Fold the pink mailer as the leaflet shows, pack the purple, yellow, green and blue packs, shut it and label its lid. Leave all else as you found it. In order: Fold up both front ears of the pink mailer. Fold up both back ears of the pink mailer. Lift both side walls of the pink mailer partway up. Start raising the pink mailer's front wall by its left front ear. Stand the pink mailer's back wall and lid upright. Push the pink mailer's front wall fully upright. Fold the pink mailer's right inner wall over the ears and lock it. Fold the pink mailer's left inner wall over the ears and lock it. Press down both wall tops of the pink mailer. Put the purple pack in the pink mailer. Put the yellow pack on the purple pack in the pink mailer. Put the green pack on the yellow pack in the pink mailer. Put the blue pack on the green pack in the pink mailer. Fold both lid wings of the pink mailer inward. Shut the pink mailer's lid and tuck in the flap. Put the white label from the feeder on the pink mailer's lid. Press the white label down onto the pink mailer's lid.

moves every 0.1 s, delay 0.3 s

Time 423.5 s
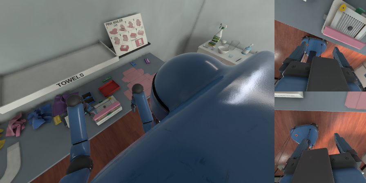C554 R505688355500600500563500578094e530652282 L419676324500600500563500578094e444635250 E449553

hold
B501498500
B502493499
B504486497
B507479496
B509472495
B511466493
B513460492
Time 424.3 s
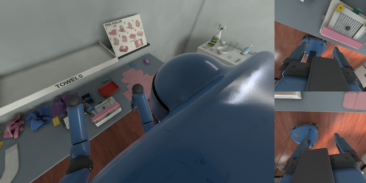C553 R505688355500600501563499578094e530653283 L419676324500600501563499578094e444635250 E449553

B514455491
B515450491
B517446490
B518442489
B519439488
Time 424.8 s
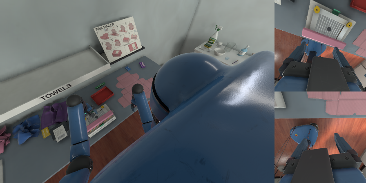C554 R505688355500600500563500578094e529652280 L419676324500600500563500578094e443635247 E449553

B520437488
B521435487
B521433487
B520433487
B520433488
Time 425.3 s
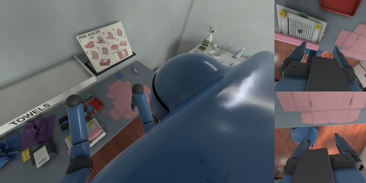C554 R505688355500600500563500578094e528652279 L419676324500600500563500578094e443635246 E449553

B520435488
B520436488
B519439488
B518442489
B517446489
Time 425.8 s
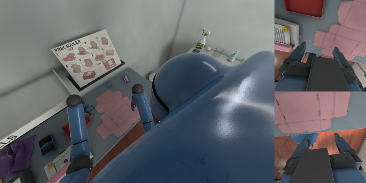C554 R505688355500600500563500578094e528652278 L418676324500600500563500578094e442635246 E449553

B516450490
B514455491
B513461493
B511467494
B509473495
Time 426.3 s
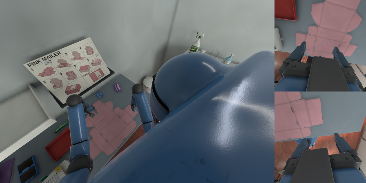C554 R505688354500600500563500578094e528652279 L418676323500600500563500578094e443635247 E449553

B506479495
B504485497
B502492499
hold
hold
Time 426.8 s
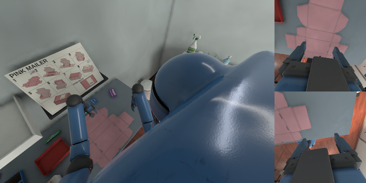C554 R505688354500600500563500578094e529652281 L419676323500600500563500578094e444635248 E449553

hold
hold
hold
hold
hold
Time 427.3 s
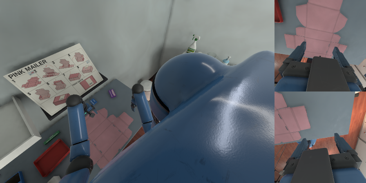C554 R505688355500600500563500578094e530653283 L419676324500600500563500578094e445635251 E449553

hold
hold
R496502492500500501476 L502503492501500501476
R492505483501500502500 L504507484503501502500
R488509471502500503500 L508512472505501503500
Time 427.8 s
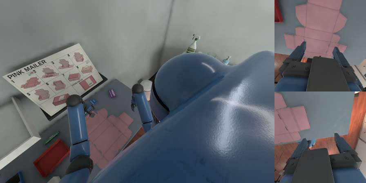C554 R505688355500600500563500578094e530652282 L419676324500600500563500578094e444635250 E449553

R483513460503500504500 L511516460506502505500
R479515452503499505500 L514519452507502505500
R477516449503499507500 L515519449507502504500
R476517450503499509500 L515520449505501504500
R476517453503499510500 L515520450504501504500
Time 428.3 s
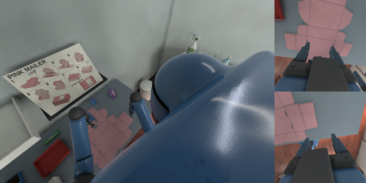C554 R498693340495600503562500578070e536651270 L423683309494599508565498576070e450644234 E449553

R480514460503499509500 L515520450504501503500
R485511469503499507500 L515520449503501502500
R490506481501500505500 L516520449502501501500
R495503491500500503500 L516520451502501501500
L513517459
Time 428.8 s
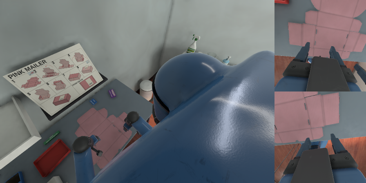C554 R487702315481598509561504580070e557644258 L431694281488598518567495574070e462652199 E449553

R499500500 L510513468
L506508481500500500500
L503504492
hold
R500500500
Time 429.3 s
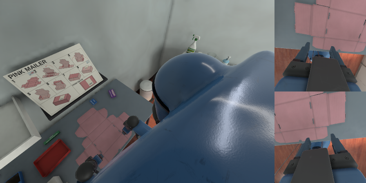C554 R485703312477597510560506580070e563643259 L439703259487597521568494573070e471648172 E449553

hold
hold
E507501
E529503
E561507
E594510
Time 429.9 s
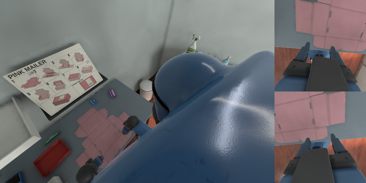C554 R485703312477597510560506580070e563643259 L439703257486597521568494573070e471647169 E449553

E621513
E636515
E639516
E628515
E605512
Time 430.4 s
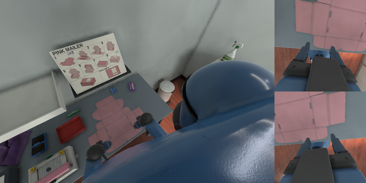C556 R513702315482597517584506554070e568642238 L452703280495597524589494545070e451646186 E470555

E571508
hold
hold
hold
hold
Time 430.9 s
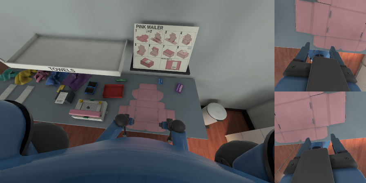C560 R560701295496597525599506492070e558641200 L490701304510597523598494482070e433645229 E507560

hold
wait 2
R500509500498500500500 L500509500498501500500
R500519501495499501500 L500519500496501501500
R501531502492499501500 L500531501493500502500
R502540502490499501500 L500540501490500503500
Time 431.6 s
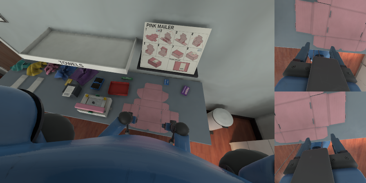C561 R563701292497597525599506487070e556641198 L494701305512597522597494477070e433645233 E510560

R501539501489499501500 L500539501489500503500
R500533501490499502500 L500533500490500502500
R500523500493500501500 L500523499493501501500
R500514499496500500500 L500514499496501501500
R499508499498500500500 L500508499498500501500
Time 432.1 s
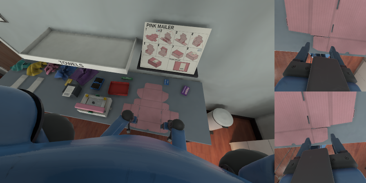C561 R564719292496599509599506487070e557645209 L494719305508599507597494477070e440648239 E510560

R500505500 L500505500
L500503500499500500500
R500502501
hold
hold
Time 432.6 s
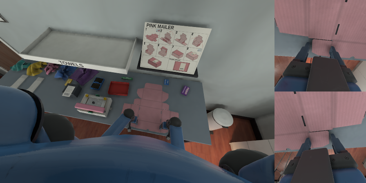C560 R564727293495600502599506487070e558647215 L494727305506600499597494477070e444649243 E510560

R498501501500500501500 L502502500
R496501501 L504502499
R494501501 L506502499
R494501502 L507501499501500498500
R496500502505500501500 L507500499505500497500
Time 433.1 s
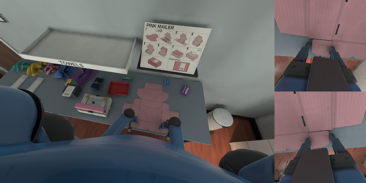C560 R564727293495600501599505487070e558647215 L494727305505600499597495477070e445649244 E510560

R497498502511500500500 L505499499510500496500
R497497502517501500500 L504498500515499493500
R497496502521502501500 L504496500518498490500
R497495501521503504500 L505495501518497488500
R497493502519505507500 L505493502514495486500
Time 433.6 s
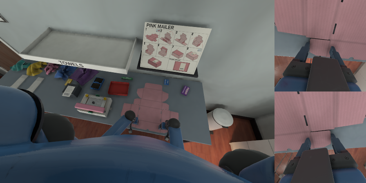C561 R562726293496600508599505487071e559646211 L496726305506600507597496477071e442649242 E510560

R496490504512508510500 L506490503507493485500
R495487505505508512500 L508486503500493486500
R489481505499503509500 L514480501496496492500
R481478504495498503484 L521476499495501498484
R474481505495497499500 L528479497496503502500
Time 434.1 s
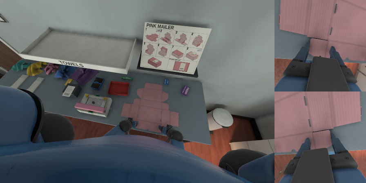C560 R562723294492591540597517481072e553640197 L496724305522591534597483483071e430644233 E510560

R473486506496497497466 L529486495497503505466
R473496505498497499500 L529495495498503502500
R475505505500498503473 L526505495499502497465
R480514504501499505500 L520514495499501494500
R485520503501500506500 L514520497499501493500
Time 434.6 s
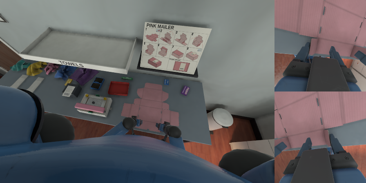C561 R552713296489593534596518481058e564641198 L506714304522593528597482485064e432646239 E510560

R491521500501500506500 L507521498499500494500
R496517500501500506506 L503517499499500495506
R500507500 L501507500
R502496500500500500540 L498495500500500500540
R506483499499499496500 L494482501501500504500
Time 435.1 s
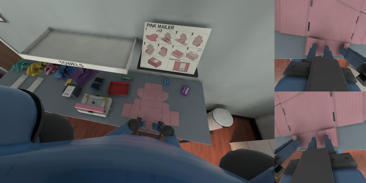C561 R542721298481592535595526482030e568643203 L516721302530592526595473483029e435647243 E510560

R512472500499499493500 L490473505501500507500
R517476512499500493500 L489477518501501507500
R521487525499500493500 L490487531501501507500
R523497538499499494500 L492497543501501506500
R524505545498498496500 L494505551500502505500
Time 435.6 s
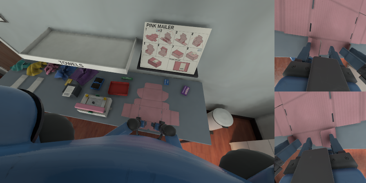C561 R545716297483592534596523483069e567642201 L514716303528592526596476483069e434647242 E510560

R526511546497498496500 L493511552499502504500
R528514543496498496500 L491514550498501504500
R528515542496498497500 L489515549498501505500
R527514540496499497500 L489514548498502505500
R526513538496499496500 L490513545498502505500
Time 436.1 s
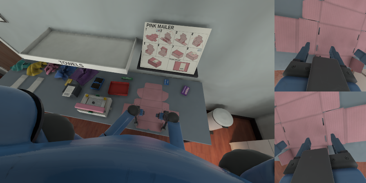C561 R557715318492595531598513485070e560649220 L509715326519595526597486479069e448650249 E510560

R522512533496498497500 L492512539497501504500
R513507520496499498500 L495508523497500503500
R505503507497500499500 L498503508498500502500
L499500500499500501500
R500499498500500500500
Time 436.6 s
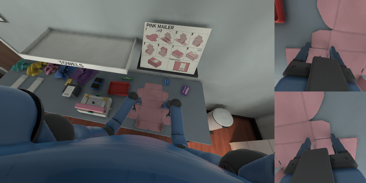C561 R571723339496597523599507487070e562650248 L503723352512597520597493477069e461649270 E510560

hold
hold
hold
hold
hold
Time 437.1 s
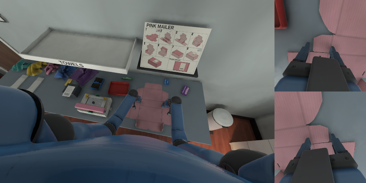C560 R573724341497598520599506487070e563650253 L503724354510598518597494477069e463649274 E510560

R500499500 L500500500
hold
hold
hold
R500502502495499501500 L501502501495500501500
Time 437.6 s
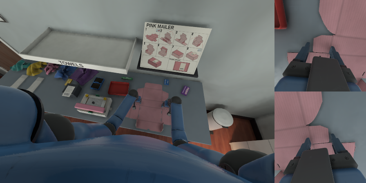C561 R573724341497598520599506487070e563650252 L503724354510598518597494477069e463649273 E510560

R501505503491499501500 L502504501491500502500
R501507505489499501500 L502506503489500502500
R501507504488498502500 L502506502488500503500
R499503503491499501500 L503503501492500502500
R497502502 L504502500
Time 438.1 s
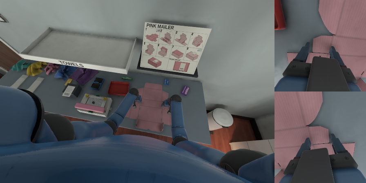C560 R573725342496599513599506488070e564649258 L503725355509599511597494478069e465647278 E510560

R494501502 L506502500
R493501501501499501500 L508502499
R496500501506500500500 L507501499505500498500
R498499501511501500500 L505500500511500496500
R498498501517501500500 L505498500516499493500
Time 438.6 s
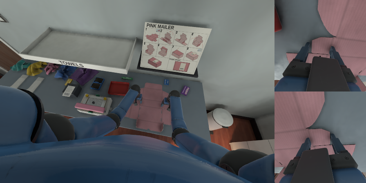C560 R572727344495600501599505488071e565646267 L504727355505600499598495479070e469644287 E510560

R497496501521501501500 L505497500520499490500
R497495501521503504500 L505495500519497488500
R497494503518506508500 L505494501514494486500
R496490504511507511500 L506490503506493485500
R494486504504507512500 L508486503499493486500
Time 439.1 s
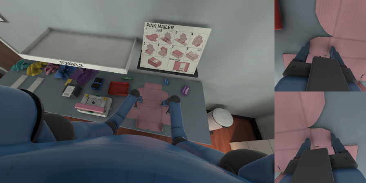C561 R571726344496597524599507488072e563649253 L505726355511597522598494479071e463649274 E510560

R487481504499503508500 L514480501496497492500
R479479504496498503472 L521477497496502499472
R473483504495497499500 L528481495497504503500
R472487505496497496465 L529487495497503505466
R473497505498497499500 L527496494498503502500
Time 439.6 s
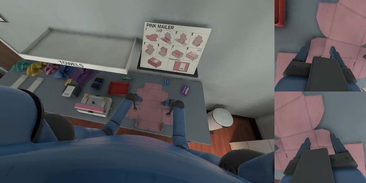C560 R570719345487591540595522480071e562650245 L507719356525591533597477489070e459650266 E510560

R475507504500498503460 L525506495499502497484
R481516502501499506500 L519515496499501494500
R487520502501500507500 L512521498499500493500
R493520502501500506500 L507521498499500494500
R497516501501500504506 L503516499500500495506
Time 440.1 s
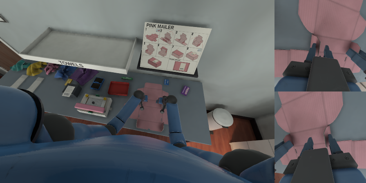C561 R555715347487593533597519484046e561650248 L522715353524593527597480484030e464649271 E510560

R500504500 L500504500500500498500
R502493498500500500540 L497493500500500501540
R508481498499500496500 L492482501500500505500
R512472495498500493500 L487472499501500507500
R511477480498499493500 L482477484500501507500
